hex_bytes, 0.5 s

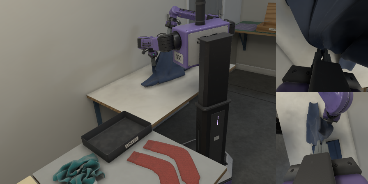R 213 567 2101, -31 91 -28, -67 0 74, 4. L 64 800 2054, 5 100 -5, 30 -6 -95, 11. Base. Camera 900, -5 46 89, 100 10 0

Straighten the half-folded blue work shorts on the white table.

8917A675E71675A81EFFF7288B66008D87ED7D6FFF800800800
